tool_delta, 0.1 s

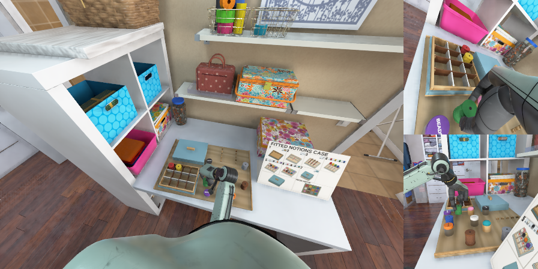R 26 800 377, 0 100 0, -65 0 76, 19, tips 20 29 148, 20 82 150, 8 52 85, -13 49 76. Base. Head 33 46. Camera 877, 0 72 70, 100 0 0

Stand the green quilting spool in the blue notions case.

R507526474500500500485t501510498i501490498m500500496r500500498 B500500500
